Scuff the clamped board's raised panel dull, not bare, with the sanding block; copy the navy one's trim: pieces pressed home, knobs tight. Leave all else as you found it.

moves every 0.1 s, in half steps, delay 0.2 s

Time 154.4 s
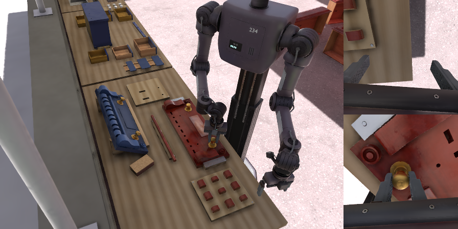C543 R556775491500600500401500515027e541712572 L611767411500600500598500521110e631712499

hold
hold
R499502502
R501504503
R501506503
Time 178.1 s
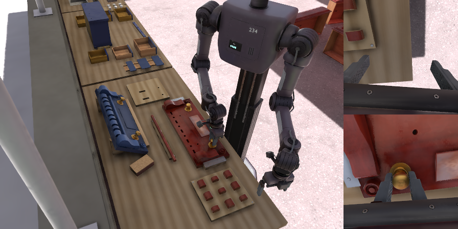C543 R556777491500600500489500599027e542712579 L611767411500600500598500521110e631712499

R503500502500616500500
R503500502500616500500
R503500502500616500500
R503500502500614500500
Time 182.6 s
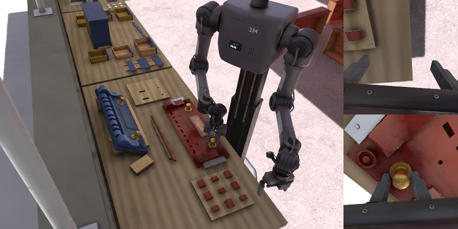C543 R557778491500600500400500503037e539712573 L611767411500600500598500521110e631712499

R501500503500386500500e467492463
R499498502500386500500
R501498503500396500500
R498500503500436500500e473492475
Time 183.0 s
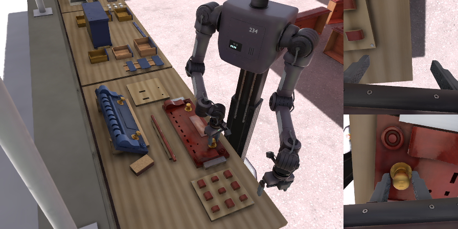C543 R557777491500600499435500424037e530710565 L611767411500600500598500521110e631712499

R499500504501480498500
R502500504501498498500
hold
R499498502500502500463
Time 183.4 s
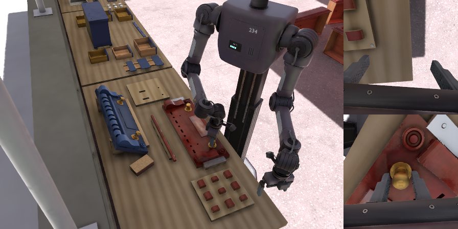C543 R557778491500600500459500409037e527709562 L611767411500600500598500521110e631712499

hold
hold
hold
hold
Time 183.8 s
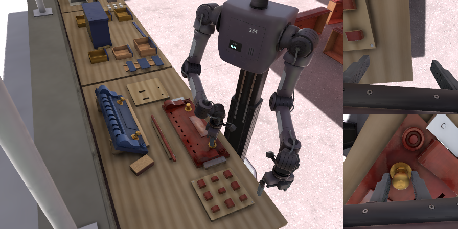C543 R557778491500600500458500409028e527709562 L611767411500600500598500521110e631712499

hold
R501500503500506500500
R501500503500544500500
R501500503500584500500
R501500503500600500500e543510536
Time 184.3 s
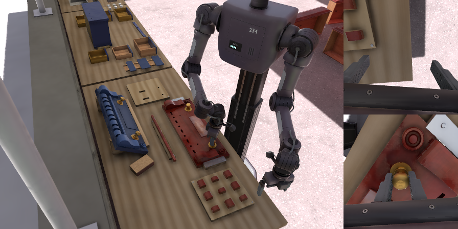C543 R557778491500600500452500412027e529710563 L611767411500600500598500521110e631712499

R501500503500602500500
R501500503500602500500
R501500503500602500500
R501500503500602500500
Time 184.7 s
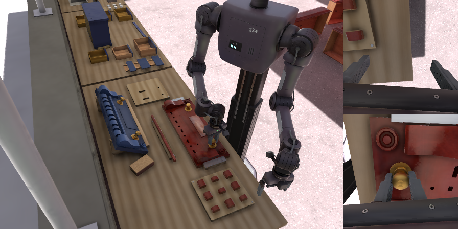C543 R556778491500600500405500469027e537711570 L611766411500600500598500521110e631712499

R502500504500602500500
R502500504500604500500
R502500504500604500500
R502500504500602500500
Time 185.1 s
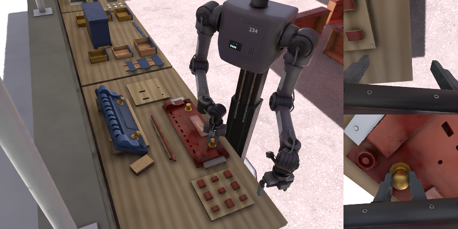C543 R556778491500600500411500546027e540712576 L611767411500600500598500521110e631712499

R502500504500602500500
R502500504500602500500
R503500502500604500500
R503500502500604500500
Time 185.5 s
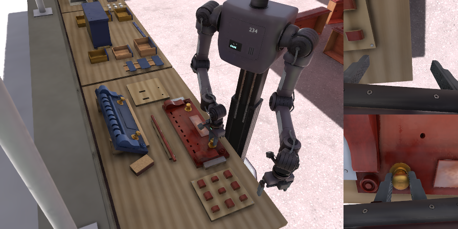C543 R556778491500600500470500595027e542712579 L611767411500600500598500521110e631712499

R502500501500602500500
R502500501500602500500
R502500501500602500500
R502500501500602500500
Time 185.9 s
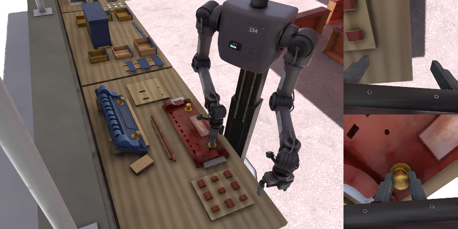C543 R556778491499600500547500588027e543711581 L611766411500600500598500521110e631712499

R502500501500604500500
R502500501500604500500
R500500500498604499500
R499500502498604499500e521502483
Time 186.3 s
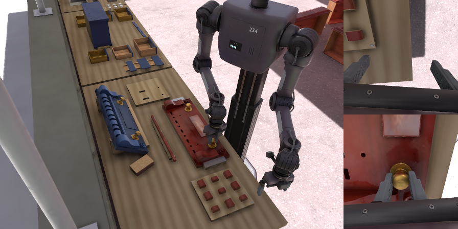C543 R556778491500600500596500529027e545712580 L611767411500600500598500521110e631712499

R501500503500606500500
R501500503500606500500
R501500503500598500500
R501500503500560500500
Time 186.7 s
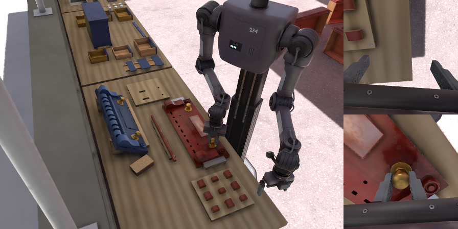C543 R556778491500600500588500452027e549712576 L611767411500600500598500521110e631712499

R500500500500522500500
hold
hold
R499500502500502500510
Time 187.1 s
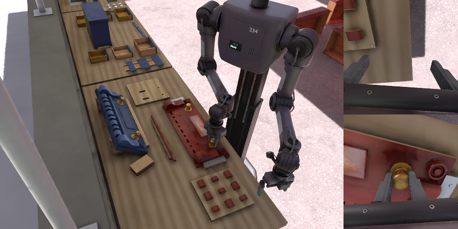C543 R556778491500600500566500425027e550712574 L611767411500600500598500521110e631712499

hold
hold
hold
hold
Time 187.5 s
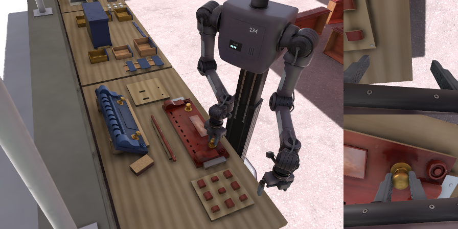C543 R556778491500600501565501424033e550712574 L611767411500600500598500521110e631712499

hold
hold
R501498503
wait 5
R499500502
hold
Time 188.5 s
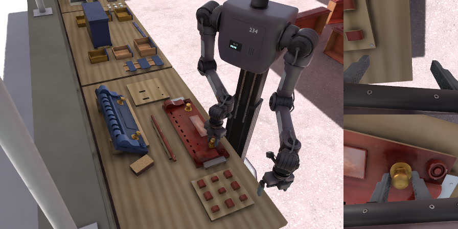C543 R556778491500600501565501424037e550712574 L611767411500600500598500521110e631712499

hold
hold
R501498503498500499462
hold
R501500503500500500500
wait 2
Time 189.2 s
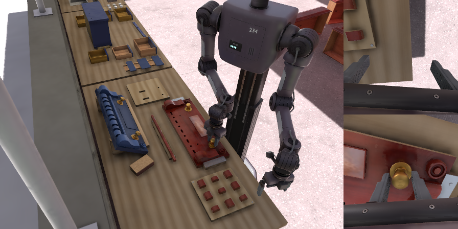C543 R556778491500600500565500424028e551712575 L611767411500600500598500521110e631712499

hold
R501500503500504500500
R501500503500508500500
R501500503500516500500
R499500502500526500500
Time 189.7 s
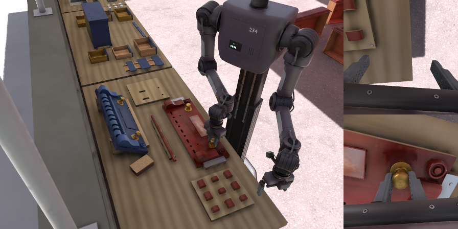C543 R556778491500600500564500423027e551712575 L611767411500600500598500521110e631712499

R499500502500530500500
R499500502500530500500
R501500503500522500500
hold
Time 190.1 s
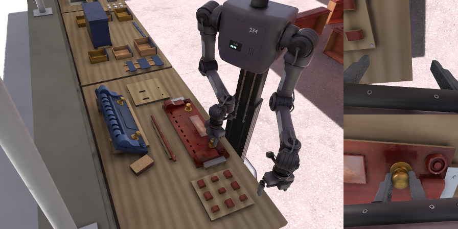C543 R556778491500600500548500412027e552712573 L611767411500600500598500521110e631712499

R501500503500506500500
hold
hold
R501500503500502500510
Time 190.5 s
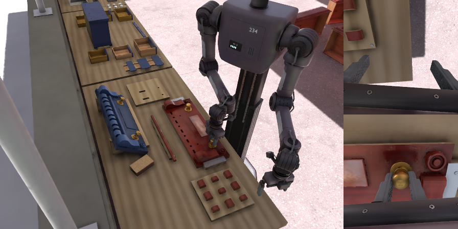C543 R556778491500600500544500410027e552712573 L611767411500600500598500521110e631712499

hold
hold
hold
R499498502
hold
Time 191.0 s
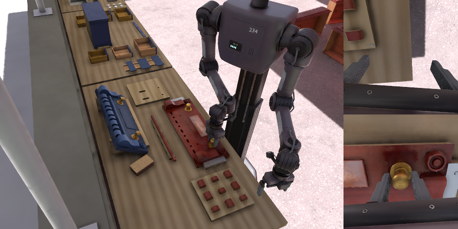C543 R556778491500600501544501410037e552712573 L611767411500600500598500521110e631712499

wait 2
R499482502
R498462503
R489444509
R477436521
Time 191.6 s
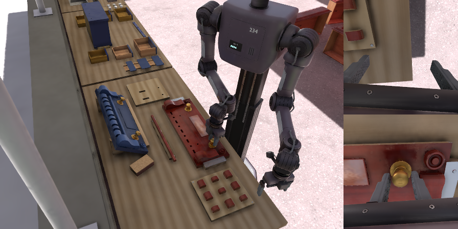C543 R556774491500600500544500410037e547712572 L611767411500600500598500521110e631712499

R448448545e424490538
R424468567e454488573
R411486580e485488584
R406498584e512488583
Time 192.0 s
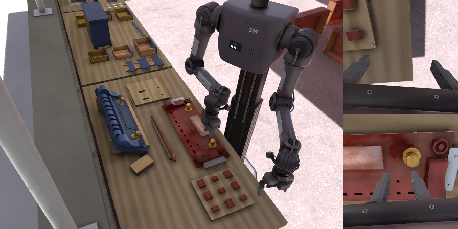C543 R545763500500600500543500410037e531710580 L611767411500600500598500521110e631712499

R404504583e536488572
R401506580e555490558
R402506579e567494540
R401506580e572496519
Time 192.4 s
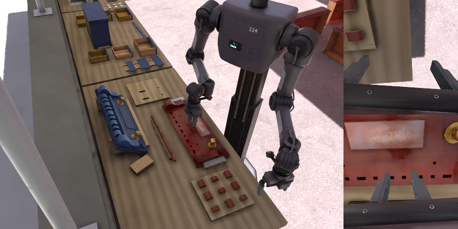C543 R524763518501600500544500410037e538707597 L611766411500600500598500521110e631712499

R401506583e569500498
R403506584e559506479
R410506577e541508467
R423506569e522508464
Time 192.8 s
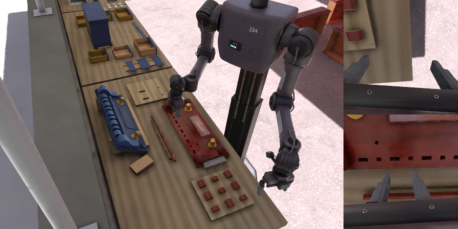C543 R502764535501600500543500410037e554707598 L611767411500600500598500521110e631712499

R445506550e507508471
R467504531e501506481
R484502516e497504491
hold
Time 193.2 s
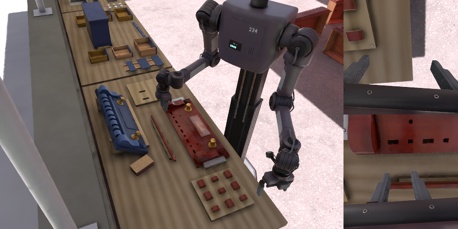C543 R489765546500600500544500410037e557708591 L611766411500600500598500521110e631712499

hold
hold
hold
hold
hold
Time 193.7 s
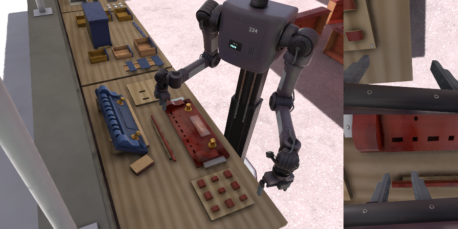C543 R488765547500600501544500410037e557708591 L611766411500600500598500521110e631712499

R502500501
hold
R502498501
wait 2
B500499496
B499496486
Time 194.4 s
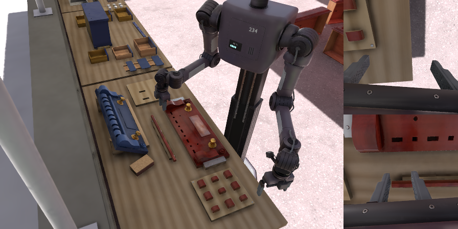C543 R488765547500600501544500410037e557708591 L611766411500600500598500521110e631712499

B498493472
B497489458
B496486447
B496484438
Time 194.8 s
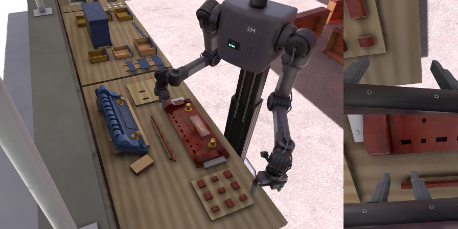C543 R487765558500600501536501407037e559708597 L598767413500600500599500513110e625712499

B495483432
B495482429
B495482430
B495483434
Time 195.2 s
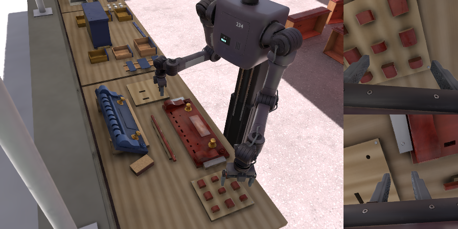C543 R486765588500600501516500401037e564708611 L564767423500600500600500492110e609712502

B495485441
B497488451
B498491463
B499494477
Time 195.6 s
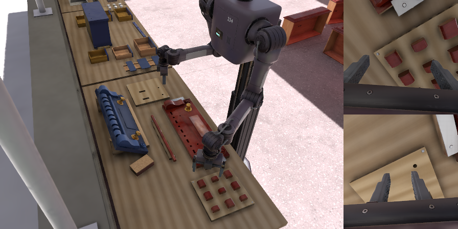C543 R490765615500600500498500400037e572708623 L537766438500600500597500474110e596712507

B499498491
hold
hold
hold
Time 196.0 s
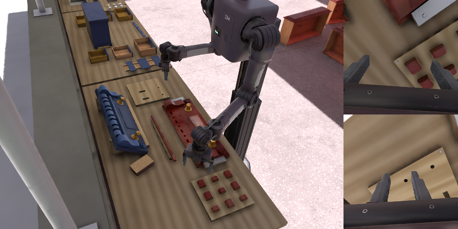C543 R492765620500600500493500400037e574708625 L532766442500600500595500470110e593712508

hold
hold
hold
L504498498498502499500
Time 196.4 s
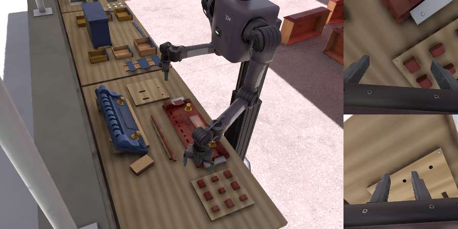C543 R492765620500600500494500400037e574708625 L532766442500600500595500470110e593712508

L507494493496504499500
L514490486489510498500
L518484481485516497500
L520480477481522497500
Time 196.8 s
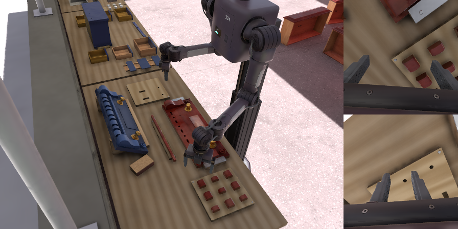C543 R492765620500600500493500400037e574708625 L533765440501600496594498466110e596712507

L520476477477528494500
L516472479474534495500
L507470483474540495500
L496470488474546495500
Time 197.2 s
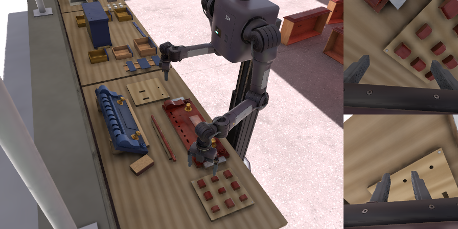C543 R492765620500600500493500400037e574708625 L537760435502598478584487448110e607711501

L484470492473550497500
L472470496474554499500
L462474499478558500500
L456478504481560499500e529462428
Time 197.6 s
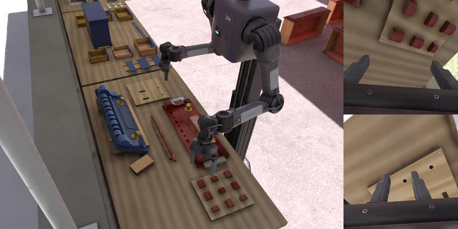C543 R492765620500600500493500400037e574708625 L533754433492591460559472424110e620705490

L456480509481562499500e526452418
L461486512484564499500e522448421
L468494519488564497500e515444423
L479500527490564493500e510438427
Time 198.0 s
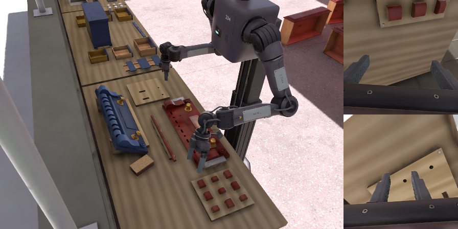C543 R492765620500600500493500400037e574709625 L524750434472585456518459410110e626695473

L496508531492562487500e507432432
L514516533496560485500e504426436
L528520533499558483500e502422439
L545522530500554478500e498422446
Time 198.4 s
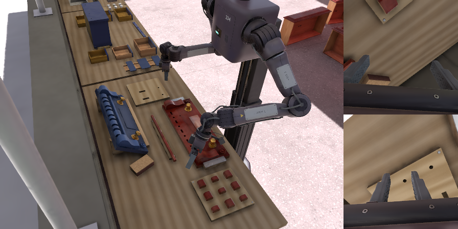C543 R492765620500600500493500400037e574708625 L522752440461586467471454416110e628680457

L558522524501550477500e493422452
L570520521504544476500e492424461
L578518516506540473500e491428467
L583514509508536474500e486430474
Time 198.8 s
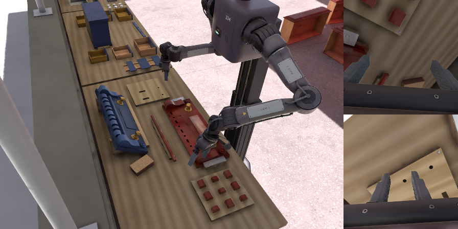C543 R492765620500600501493501400037e574709625 L535758445467593482434464435110e627662446

L583508502507530476500e488432478
L582502499507524476500e485438483
L578496499506520477500
L570494496506516480500
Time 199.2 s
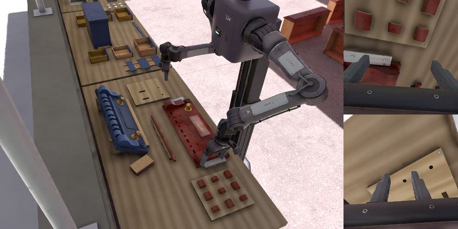C543 R492765620500600501493501400037e574709625 L553760446483598494414483452110e624646441

L562494498505512482500
L548492496504510486500
L538492497503508488500
L527494499
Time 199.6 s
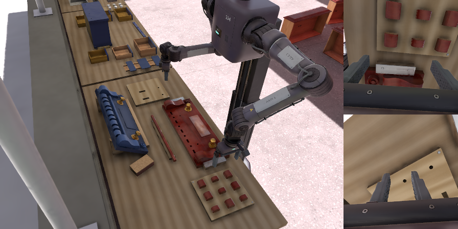C543 R492765620500600500493501400037e574708625 L566759445496600499408496461110e622636439

L513496502499502497500
hold
hold
hold
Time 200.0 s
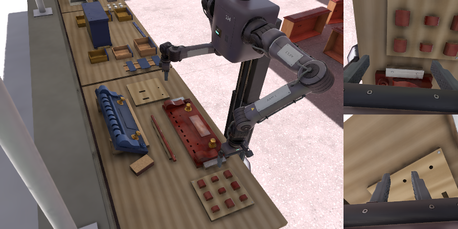C543 R492765620500600501493501400037e574708625 L570758444500600500407500463110e621634439

L502514501500500500460
L502536501500500500460
L502560501502498501460
L502572501
L501562503500500500500
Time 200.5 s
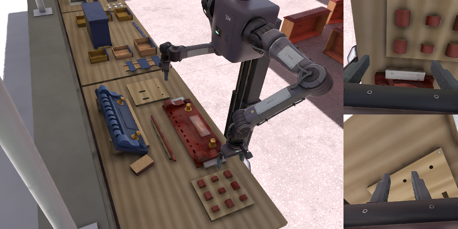C543 R492765620500600500493500400037e574708625 L570764444500600500407500463110e624645441

L501542503498500499460
L501518503498500499460
L501504503500500500472
hold
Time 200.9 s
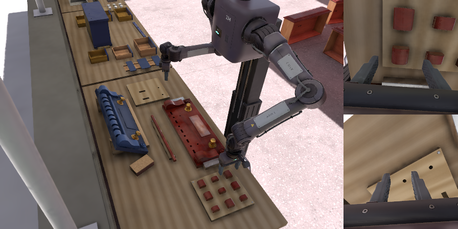C543 R492765620500600501493501400037e574708625 L570776444500600501408501462064e626657444

hold
hold
hold
hold
L502496501
